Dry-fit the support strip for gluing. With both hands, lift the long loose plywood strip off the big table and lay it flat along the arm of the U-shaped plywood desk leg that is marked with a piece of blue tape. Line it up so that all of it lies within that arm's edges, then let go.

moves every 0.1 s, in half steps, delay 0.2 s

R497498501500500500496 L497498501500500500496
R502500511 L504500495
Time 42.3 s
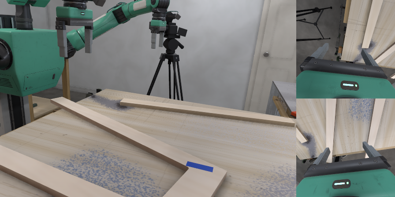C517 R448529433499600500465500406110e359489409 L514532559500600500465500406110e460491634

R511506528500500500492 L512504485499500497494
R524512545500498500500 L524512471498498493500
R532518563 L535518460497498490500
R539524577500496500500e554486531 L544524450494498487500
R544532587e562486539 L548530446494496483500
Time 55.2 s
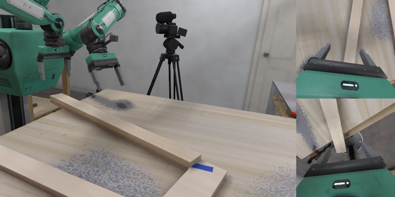C517 R407563494500600501434500425101e359475421 L472561466542582463434500425099e457488576

hold
L499498504
hold
hold
hold
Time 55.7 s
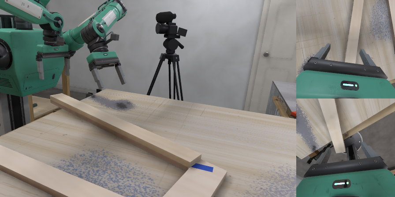C517 R407562493499600501434500425101e358475421 L472560467542583463434500425099e457488577

hold
hold
hold
hold
hold
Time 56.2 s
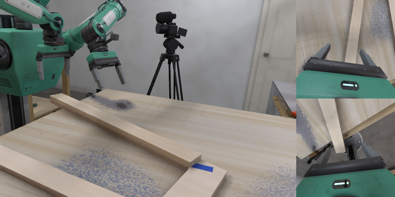C517 R407562493499600501434500425101e358475421 L472560467542583463434500425099e457488577

done
